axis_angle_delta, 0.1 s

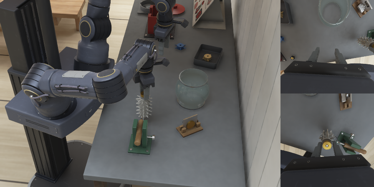R 355 62 169, 0 0 -100, 69 -72 0, 37. L 345 297 239, 1 0 -100, 0 -100 0, 52. Base. Camera 855 -1061 1250, -31 68 -66, 91 41 -1

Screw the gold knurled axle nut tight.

right position: 0.0 0.0 -0.1; rotation: 0.00 0.00 1.00 25.8
left position: 0.0 0.0 0.0
base: 0.0 0.0 0.0
